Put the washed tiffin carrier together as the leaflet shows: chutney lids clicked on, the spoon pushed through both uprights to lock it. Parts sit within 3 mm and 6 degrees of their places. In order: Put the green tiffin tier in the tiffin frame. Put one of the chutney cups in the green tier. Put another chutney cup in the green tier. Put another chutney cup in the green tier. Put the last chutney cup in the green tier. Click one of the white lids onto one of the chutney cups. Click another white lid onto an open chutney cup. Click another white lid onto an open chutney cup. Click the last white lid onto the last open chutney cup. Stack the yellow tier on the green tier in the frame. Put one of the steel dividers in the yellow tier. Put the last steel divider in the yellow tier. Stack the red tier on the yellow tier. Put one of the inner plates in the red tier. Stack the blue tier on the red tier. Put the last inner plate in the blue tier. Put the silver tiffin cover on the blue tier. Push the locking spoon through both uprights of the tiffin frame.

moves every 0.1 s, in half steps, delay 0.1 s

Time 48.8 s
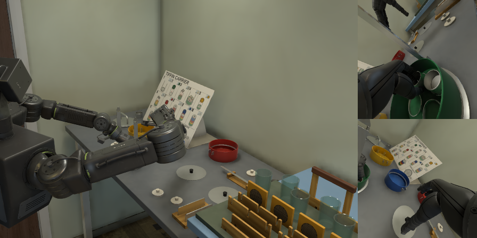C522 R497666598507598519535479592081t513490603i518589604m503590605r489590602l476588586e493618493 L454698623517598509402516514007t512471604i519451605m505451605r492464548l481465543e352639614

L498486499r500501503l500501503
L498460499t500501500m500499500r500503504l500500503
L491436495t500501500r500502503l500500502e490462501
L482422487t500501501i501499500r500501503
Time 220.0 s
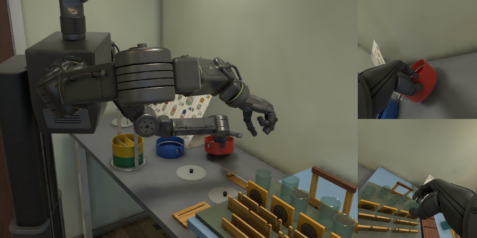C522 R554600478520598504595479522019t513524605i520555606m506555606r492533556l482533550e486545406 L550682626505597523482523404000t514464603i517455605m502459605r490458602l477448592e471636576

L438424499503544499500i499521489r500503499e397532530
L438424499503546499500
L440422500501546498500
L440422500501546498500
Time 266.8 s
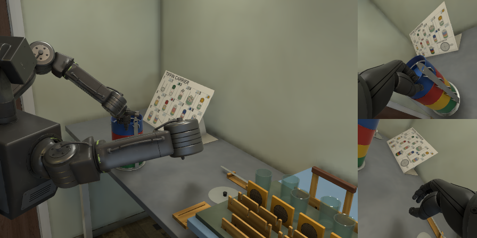C522 R509673583508598519536479591019t513524605i520555606m506555606r492533556l482533550e505608482 L451656608502597523492523403000t513467604i518458606m503460605r489459603l477450591e383580577

hold
L497498498
L498496496
L497496494
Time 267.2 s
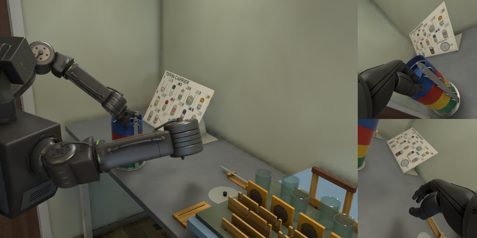C522 R509673583508598519536479591019t513524605i520555606m506555606r492533556l482533550e505608482 L451656608502597523492523403000t513467604i517458606m506460604r489458603l477450591e383580577

hold
L496498495t502467481m498509494r501505497
L497498498
hold
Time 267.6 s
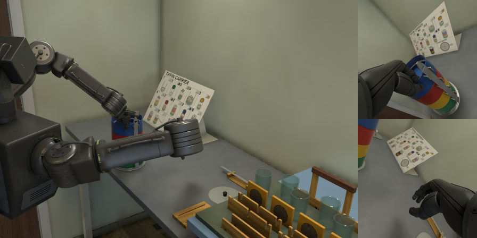C522 R509673583508598519536479591019t513524605i520555606m506555606r492533556l482533550e505608482 L451656608502597523492523403000t513466604i517458606m506460604r489458603l477450591e383579577

L497498501
hold
hold
hold
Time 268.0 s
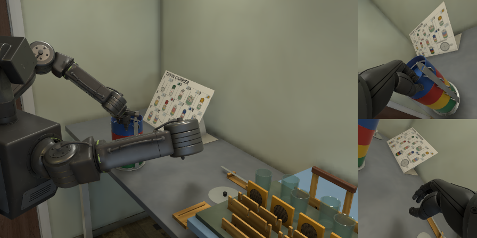C522 R509673583508598519536479591019t513524605i520555606m506555606r492533556l482533550e505608482 L451656608502597523492523403000t513466604i517458606m505460604r489458603l477450591e383580577

hold
hold
L494498499
L493498500
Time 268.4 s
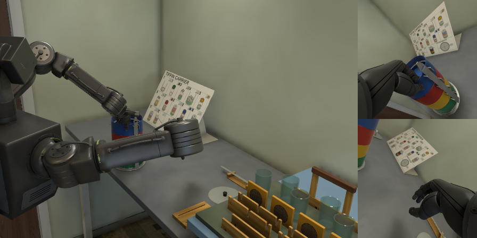C522 R509673583508598519536479591019t513524605i520555606m506555606r492533556l482533550e505608482 L451656608502597523492523403000t513466604i517458606m505460604r489458603l477450591e383580577

hold
hold
hold
Rt500499500i500501500
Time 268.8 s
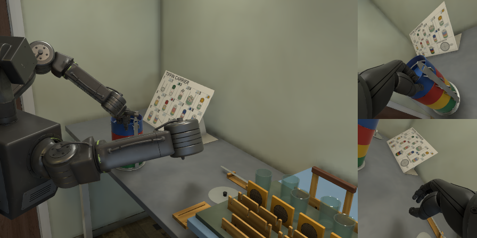C522 R509673583508598519536479591019t513524605i520555606m506555606r492533556l482533550e505608482 L451656608502597523492523403000t513466604i517458606m505460604r489458603l477450591e382579578

Rt500492502i500510502m500505501r500499504l500500501
Rt500480502i499520502m499517502r499501521l501497511
Rt500471499i498529499m498524501r497522542l499508532
Rt500473497i498525497m498525500r498552542l495535539
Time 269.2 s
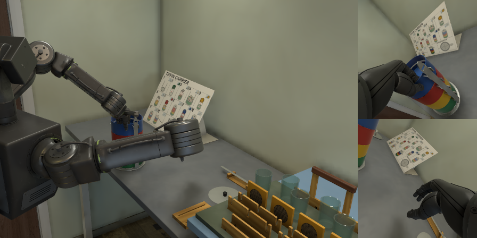C522 R509673583508598519536479591043t512511607i520569608m505565607r491532568l483531557e505608482 L451656608502597523492523403000t513466604i517458606m505460604r489458603l477450591e382579578

Rm498519498r499552525l493553525
Rm499512498r500532507
Rr500514498l499524496
Rr500507499l501509497
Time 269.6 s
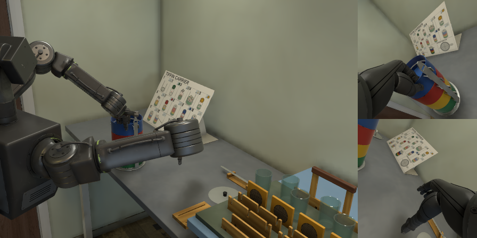C522 R509673583508598519536479591081t512490603i518588605m503588606r490584604l476580589e505608482 L451656608502597523492523403000t513466604i517458606m505460604r489458603l477450591e382579578

Rt500510501i500494500m500495499r500497499l501487503 Lt500482492i499511495m499505497r500503499
Rt500515502i500489501m500489500r500490499l500491504 Lt499500500i500501500m500501500r500501500
Rt500515501i500488500m500488500l500495503 Lt500501500i500499500m500499500r500499500l500499500
Rt500512500i500489500m500488500r500489500l500496501 Lt500501500i500498500m500498500r500498500l500498500
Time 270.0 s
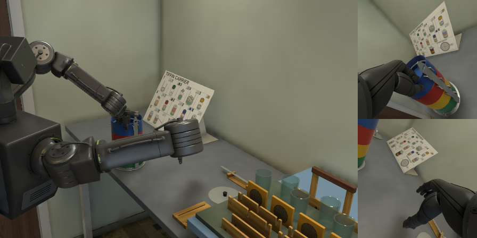C522 R509673583508598519536479591068t512500605i518579606m503582605r490580602l477575591e505608482 L451656608502597523492523403000t513468605i517456606m505459605r489458603l477449591e382579578

Rt500510500i500489500m500488500r500488500l500490500 Lt500501500i500498500m501498500r500497500l500497500
Rt500512500i500488500m500488500r500488500l500489500 Lt499501499i500494501m501497500r500497500l500496500
Rt500512500i500489500m500488500r500488500 Lt499508499i500490498m501490500r500488500l500491501
Rt500501500i500499500m500499500r500495500 Lt499513499i500482498m499488500r501490499l500489501
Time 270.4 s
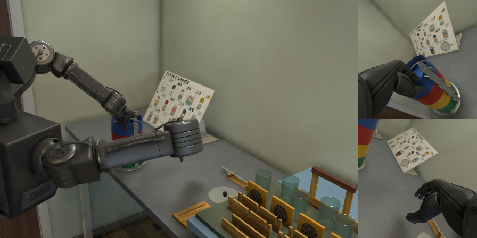C522 R509673583508598519536479591040t512513605i518566605m503567605r490566602l477565592e505608482 L450656608502597523492523403002t514471604i517455606m506456605r489455603l477446591e382579578

Rt500504499i500497499m500498499r500494500l500497500 Lt499510500i500486498m499489500
Rt500502500i500496500m500496500r500497500l500497500 Lt500504501i500492500m499493501r500494500l500497500
Ri500497500m500498500 Lt500499501i500500501m498496501r500496500l500502500
Rt500503499i500498500m500499500 Ll500504500
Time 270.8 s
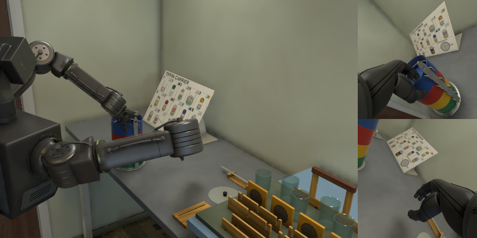C522 R509673583508598519536479591031t512518605i518561605m503562605r490560602l477561592e505608482 L450656608502597523492523403026t513481604i517440605m505444605r490444602l476437592e382579578

Rt500502500i500499500m500497500
Rt500504500i500498500m500498500
Rt500500501i500499500
Rt500502500i500498500m500499500
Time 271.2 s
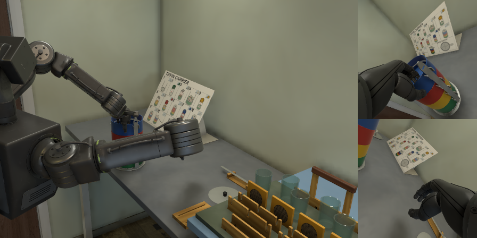C522 R509673583508598519536479591026t513521604i518559605m503560605r490559602l477561592e505608482 L450656608502597523492523403024t513479605i517442605m503442606r490442602l476440592e382579578

R508502493499506502500t500498500i499500500 L497486498
R530510480496514502500t500499500i499500500e506522490 L497464498e492482491
R556518468493526505500i500501500m500499500 L486440504500502500500e474468492
R577528455491534508500 L471426511500508500500e450460499
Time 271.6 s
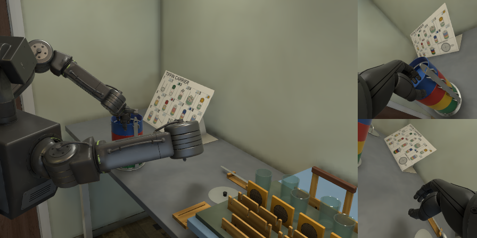C522 R512674581508598517541481589026t512520605i517558605m503559605r490559602l477561592e505609481 L450653608502597523492523403024t513479605i517442605m503442606r490442602l476440592e382578577

R592532449488542509500 L447432525500516500500e415470527
R596536447488544509500 L421454537498524499500e387486548
R597534448488544509500 L402484550498530499500e368502560
R597534448488544509500 L393512553497534501500e356532569
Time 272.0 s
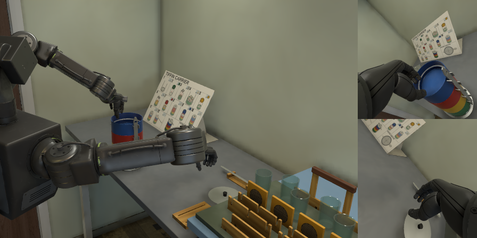C522 R528680572505599509562490578026t512520605i518559605m503559605r490559602l477561592e506612479 L441642612504597523482523404024t513479605i517442605m503442606r490442602l476440592e368572580

R592534449489542507500e501524510 L388528553499534502500e344564574
R579538456490540506500e502534513 L389536551499534502500e337594570
R558544467491530504500 L389536551498534499500e333610553
R535554479 L388536553498534499500e336620532
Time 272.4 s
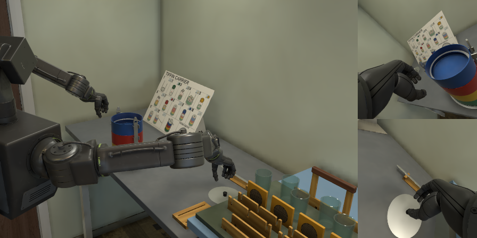C522 R544687563501600502580498560026t512520605i518559605m503559605r490559602l477561592e506616479 L422647622508598521462522410024t513479605i517442605m503442606r490442602l476440592e341581592

R518548489 L391538552498534499500e344620509
R506530494 L397540551500534500500
L403546548500534500500e389586475
L407556545500532500500e405574468
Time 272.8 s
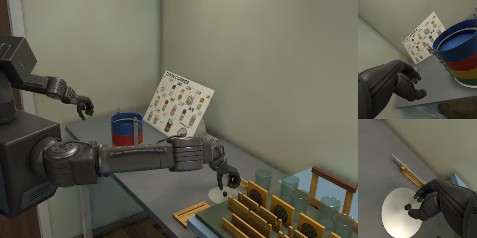C522 R547694561500600500582500557026t512520605i518559605m503559605r490559602l477561592e506620482 L404654631513598517444522420024t513479605i517442605m503442606r490442602l476440592e313601595

L418560538500526500500e429562471
L435554529500520500500e450544475
L458538520500514500500e470532485
L479520509e490514494
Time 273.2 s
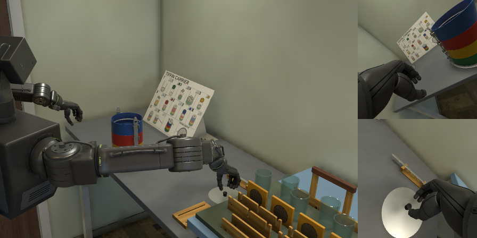C522 R547694561500600500582500557026t512520605i518559605m503559605r490559602l477561592e506621482 L391664637515598515432521430024t513479605i517442605m503442606r490442602l476440592e299612590

Le500504500
L498500499
hold
hold
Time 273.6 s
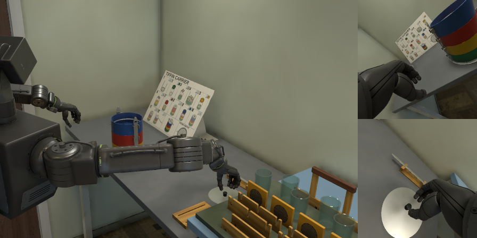C522 R547694561500600500582500557026t512520605i518559605m503559605r490559602l477561592e506620482 L389666638515598515430521432024t513479605i517442605m503442606r490442602l476440592e297614589

hold
hold
R498498499 L502498497
hold
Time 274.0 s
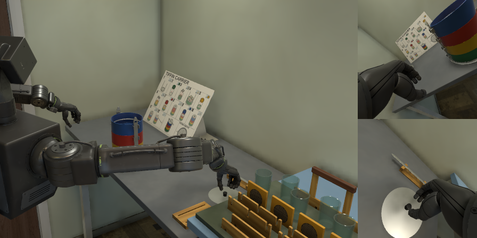C522 R547694561500600500582500557026t512520605i518559605m503559605r490559602l477561592e506620482 L389666639515598515430521432024t513479605i517442605m503442606r490442602l476440592e297614589

hold
R498500499
hold
hold
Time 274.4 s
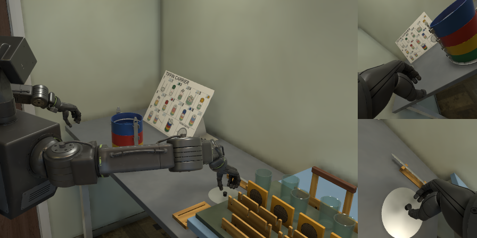C522 R547695562500600500582500557026t512520605i518559605m503559605r490559602l477561592e506620482 L389665638515598515430521432024t513479605i517442605m503442606r490442602l476440592e297614589

R500516500502502501500
R502532501
R502540501
R500534500
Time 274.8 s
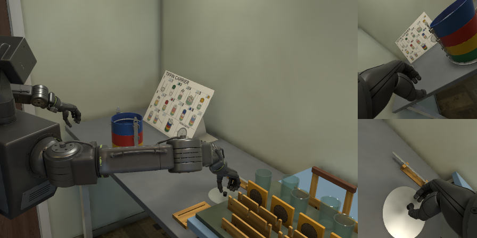C522 R548698562500600500583500556026t512520605i518559605m503559605r490559602l477561592e506622483 L389665638515598515430521432024t513479605i517442605m503442606r490442602l476440592e297614589

R498520499
hold
hold
hold
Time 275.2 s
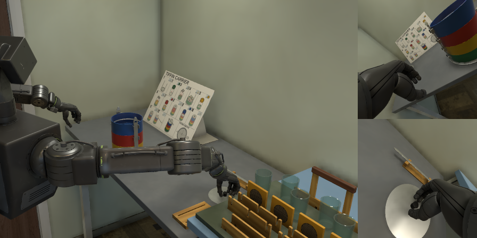C522 R548702562500600501583500556026t512520605i518559605m503559605r490559602l477561592e505624484 L390665638515598515430521432024t513479605i517442605m503442606r490442602l476440592e297614589

Rt500506500i500495500m500495500r500495500l500495500
hold
Rt500506500i500495500m500495500r500495500l500495500
Rt500505500i500495500m500495500r500495500l500495500
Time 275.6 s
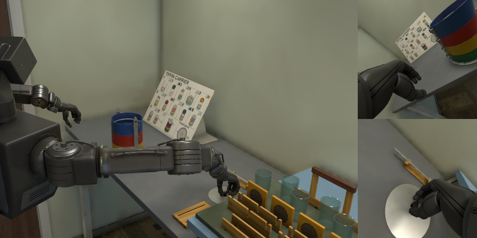C522 R548702562500600500583500556018t512525605i518555605m503554605r490555602l477557592e505624484 L389665638515598515430521432024t513479605i517442605m503442606r490442602l476440592e297614589

Rt500500499i500495500m500495500r500495500l500495500
Rt500499500i500495500m500495500r500495500l500495500
Ri500494500m500495500r500495500l500495500
Ri500494500m500495500r500495500l500495500
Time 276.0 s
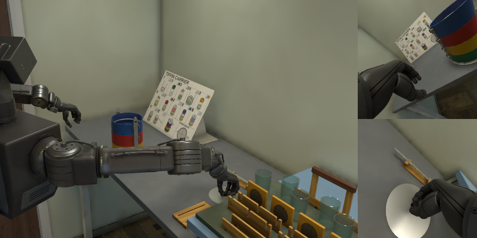C522 R548702562500600501583500556012t512525605i518550606m503549605r490550602l477551592e505624484 L390665638515598515430521432024t513479605i517442605m503442606r490442602l476440592e297614589

Rm500494500r500495500l500494500
Rt500503499i500498499m500499499r500494500l500494500
Rt501511497i500496498m500499499r500495500
Rt502518494i499493497m500498498
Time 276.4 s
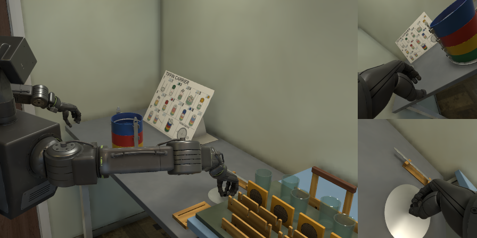C522 R548702562500600500583500556010t512524605i518546606m503546606r490543602l476544592e505624484 L390665638515598515430521432024t513479605i517442605m503442606r490442602l476440592e297614589

Rt502521493i499490496m501495498
Rt502518494m501495497
R495484501i499489496m501494497
R484456507
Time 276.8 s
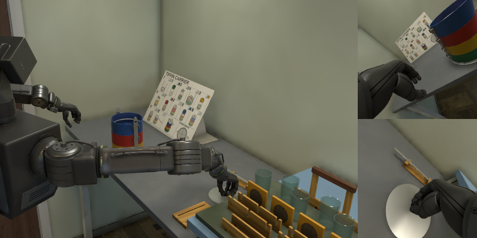C522 R548702562500600501583500556007t513528604i518547606m504547605r490541602l476543592e505624484 L389665638515598515430521432024t513479605i517442605m503442606r490442602l476440592e297614589

R466430519500496500500t501517494
R441416535500492500500
R420414546500488500500e496458514
R411414555500486500500e493456524
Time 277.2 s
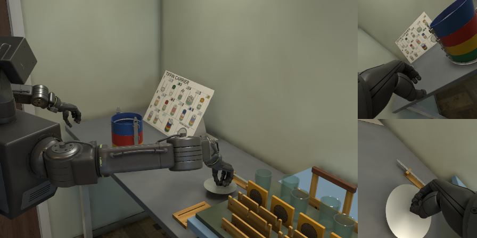C522 R541690566500600501581499558007t513528604i517547606m504547605r490541602l476543592e506620483 L390665638515598515430521432024t513479605i517442605m503442606r490442602l476440592e297614589

R407416557499486502500e490458529
R407416557499486502500e487458534
R408418555499486502500
R408416555500486500500
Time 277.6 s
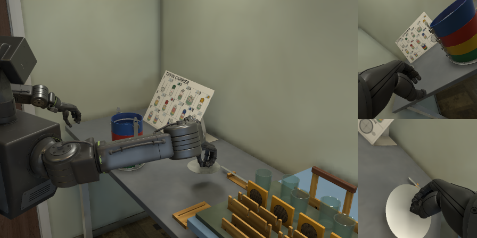C522 R525676576500600500576500565007t513528604i517547606m504547605r490541602l476543592e504612486 L389666638515598515430521431024t513479605i517442605m503442606r490442602l476440592e297614589

R408416555500486500500
R408416555500486500500
R408418555500486500500e471456550
R408416555500486500500
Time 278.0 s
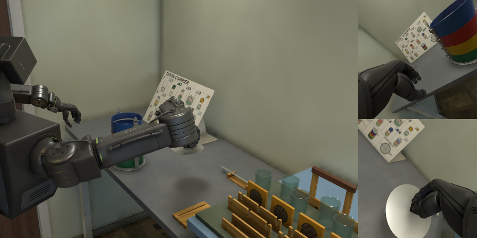C522 R509662586500600500571500571007t513528604i517547606m504547605r490541602l476543592e501606493 L389666638515598515430521431024t513479605i517442605m503442606r490442602l476440592e297614589

R408416555500488500500
R409416554499488502500
R409418554502486501500
R409418554502486501500e451464557
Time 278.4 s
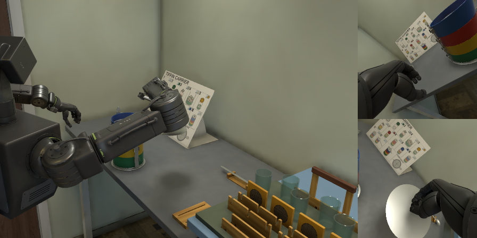C522 R493647596500600500565500576007t513528604i517547606m504547605r490541602l476543592e495598503 L389666638515598515430521431024t513479605i517442605m503442606r490442602l476440592e297614589

R407424557502484501500e444466560
R400434560500482500500e439474566
R397452563500482500500e435484569
R391472564500484500500e428494572
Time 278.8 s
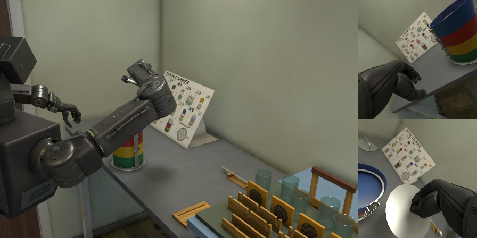C522 R476635607500600500557500582007t513528604i517547606m504547605r490541602l476543592e486592513 L389665638515598515430521431024t513479605i517442605m503442606r490442602l476440592e297614589

R390496566502488501500e425506574
R393518565503488499500e424516572
R405530556503490499500
R427532543503492499500
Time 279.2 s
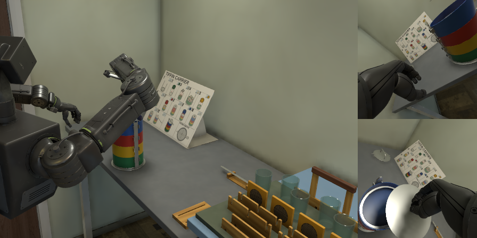C522 R457635619500600500550500586007t513528604i517547606m504547605r490541602l476543592e473592525 L389666639515598515430521431024t513479605i517442605m503442606r490442602l476440592e297614589

R453526526502494501500
R478514510
hold
hold
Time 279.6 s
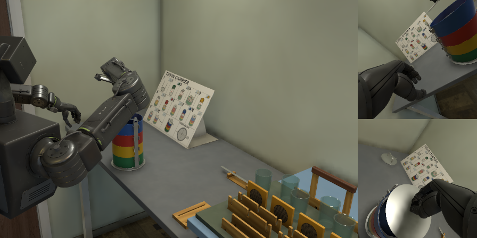C522 R449639624500600500547500588007t513528604i517547606m504547605r490541602l476543592e466596532 L389666639515598515430521431024t513479605i517442605m503442606r490442602l476440592e297614589

hold
hold
hold
hold
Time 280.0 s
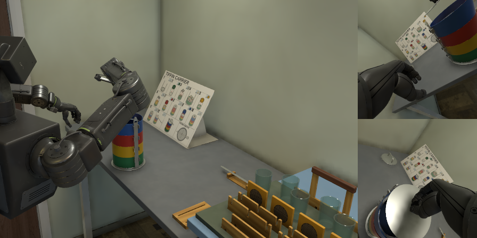C522 R449639624500600500547500588007t513528604i517547606m504547605r490541602l476543592e466596532 L389666638515598515430521432024t513479605i517442605m503442606r490442602l476440592e297614589

hold
R503496495
hold
hold
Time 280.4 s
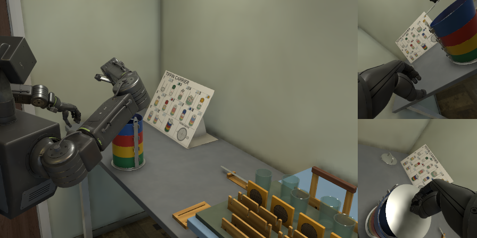C522 R449639624500600500547500588007t513528604i517547606m504547605r490541602l476543592e466596532 L389666638515598515430521431024t513479605i517442605m503442606r490442602l476440592e297614589

R500498496
hold
R500502496
R499516495498500503500
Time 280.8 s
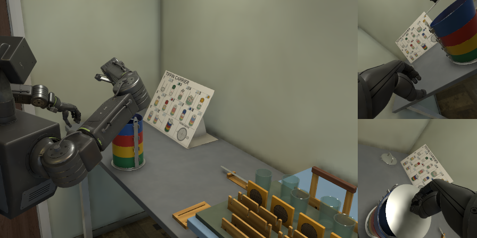C522 R449639624500600500547500588007t513528604i517547606m504547605r490541602l476543592e466596531 L389666638515598515430521431024t513479605i517442605m503442606r490442602l476440592e297614589

R497534494496500507500
R498540492495500509500
R498538492495500509500
R499528495
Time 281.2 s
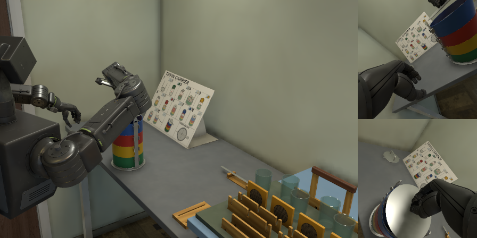C522 R449645623496600498547504588007t513528604i517547606m504547605r490541602l476543592e467598532 L389666639515598515430521431024t513479605i517442605m503442606r490442602l476440592e297614589

R499522497
R503516499t501516495i499488495
R503512502
R503512502501500498500
